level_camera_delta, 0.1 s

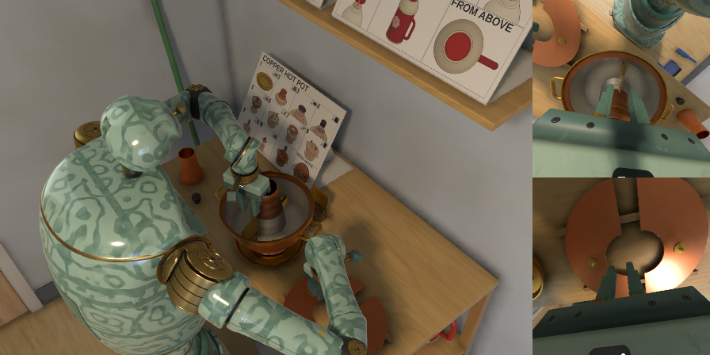R 63 1240 764, 1 100 1, 62 0 -78, 19. L -120 1092 954, 0 100 -1, -85 0 53, 26. Base. Camera 1309, -5 72 70, 100 7 0

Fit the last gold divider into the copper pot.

R500500500 L520459518500486500500 B500500500
